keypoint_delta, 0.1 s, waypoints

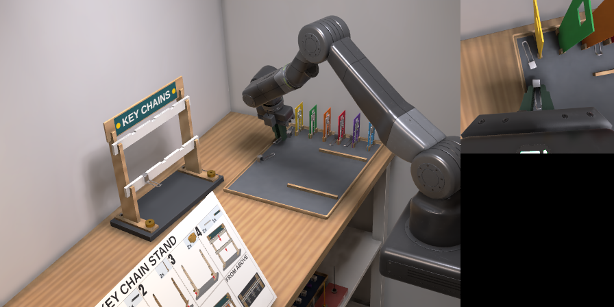R 77 1069 1899, 16 97 21, 79 0 -61, 13. Base. Camera 1107, -4 51 86, 100 8 0

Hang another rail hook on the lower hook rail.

R414446400479503482466502517 B500500500
